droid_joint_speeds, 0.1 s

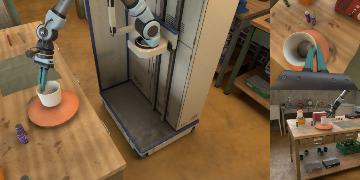R joints 96 30 8 105 -137 -24 -65, 250 -751 122, 35 -44 -83, -86 -50 -10, 7. Torso joints 615. Camera 1052 -742 775, -62 37 -70, 51 86 0

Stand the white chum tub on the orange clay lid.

[-0.04, 0.04, 0.00, -0.01, 0.03, 0.05, -0.01, 0.94, -0.002]
